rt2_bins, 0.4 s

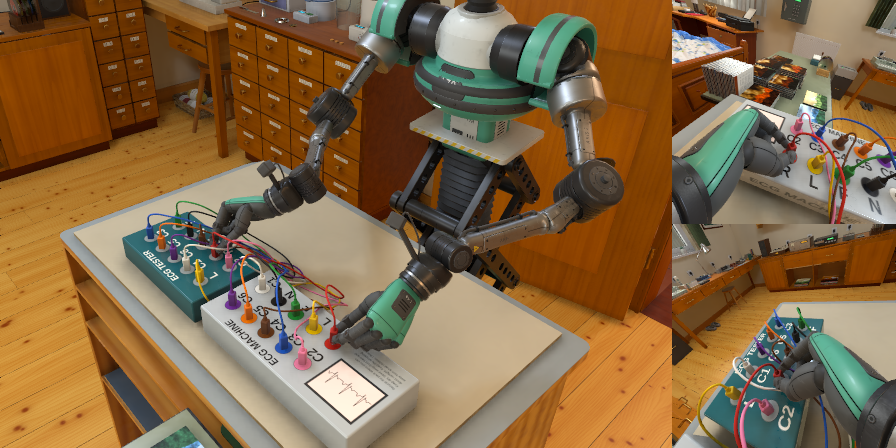R 694 -120 907, 75 3 -66, 2 -100 -2, 1, tips 15 34 124, 16 55 126, 7 45 63, -10 43 55, -22 42 50. L 707 239 918, 40 -62 -67, -85 -53 -2, 0, tips 19 -36 124, 16 -57 125, 6 -45 63, -10 -43 56, -22 -42 50. Camera 1235 737 1613, -60 -58 -55, -70 71 2

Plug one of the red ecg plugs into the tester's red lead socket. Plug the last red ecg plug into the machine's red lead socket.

0 128 128 127 128 128 128 255 126 117 135 125 138 137 128 129 127 128 128 128 128 129 128 129 128 126 128 128 128 255 128 128 128 128 128 129 128 128 128 128 128 128 128 128 128
